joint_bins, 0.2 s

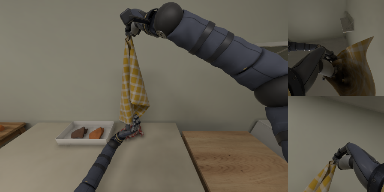R joints 121 19 -76 81 47 -43 59, 627 64 1571, 74 45 -50, 43 26 87, 0, tips 13 52 120, 20 56 125, 4 58 126, -13 51 122, -27 53 110. L joints 31 7 -18 64 -26 69 -69, 626 66 1148, 44 -12 89, 28 96 0, 10, tips 16 -39 121, 21 -62 124, 4 -66 124, -13 -65 122, -27 -67 109. Torso joints 765. Base. Head 0 25. Camera 142 0 1509, 91 0 -42, 0 -100 0

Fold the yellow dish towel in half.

128 128 128 128 128 128 128 0 128 128 128 128 128 128 128 128 128 128 128 128 128 128 128 128 128 128 128 128 128 128 37 128 127 128 128 129 128 128 129 128 128 128 128 128 128 128 128 128 128 128 128 128
